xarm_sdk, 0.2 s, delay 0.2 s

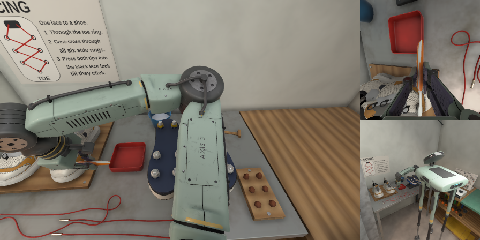R 509 324 91, 35 -3 -94, -93 -12 -35, 11. Base. Head 6 40. Camera 241 8 519, 76 8 -64, 10 -99 0
arm.set_servo_cartesian([509.1, 324.0, 91.3, -159.7, -4.0, -83.9])
arm.set_gripper_position(81)
base.move(0.0, 0.0, 0.0)
head.move(5.8, 40.0)

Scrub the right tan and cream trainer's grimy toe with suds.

arm.set_servo_cartesian([509.5, 324.1, 91.5, -159.8, -5.0, -82.1])
arm.set_gripper_position(0)
head.move(5.7, 39.9)
